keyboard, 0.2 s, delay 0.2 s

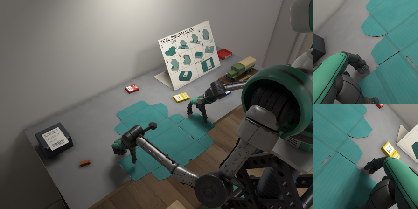R 207 888 939, 9 99 -10, -64 13 75, 91, tips 15 -7 124, 24 100 125, 6 98 126, -9 40 66, -21 39 60. L -119 889 692, 8 99 -10, 62 -13 -77, 62, tips 15 -8 125, 24 -86 125, 6 -84 126, -10 -40 66, -21 -39 60. Base. Camera 919, 0 65 76, 100 0 0

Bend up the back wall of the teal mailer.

R> a9 r1 s30 j4 L> a12 r13 w37 k1 e1 l1
